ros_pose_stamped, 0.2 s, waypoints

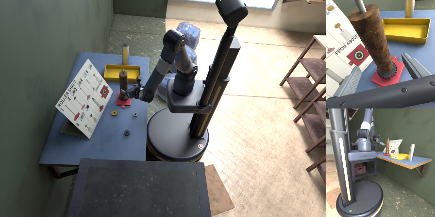R 442 97 890, 47 -72 -50, -84 -55 0, 87. Base. Camera 402 1119 1938, -13 -63 -77, -99 7 11
pose: {position: {x: 0.4418, y: 0.0972, z: 0.8896}, orientation: {x: 0.763, y: -0.411, z: 0.439, w: 0.239}}
gripper: {position: 0.0866}
base: {forward: 0.0000, left: 0.0000, turn_left: 0.000}

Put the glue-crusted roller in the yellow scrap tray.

pose: {position: {x: 0.4490, y: 0.0867, z: 0.8875}, orientation: {x: 0.763, y: -0.410, z: 0.439, w: 0.238}}
gripper: {position: 0.0844}
base: {forward: 0.0001, left: 0.0000, turn_left: 0.000}
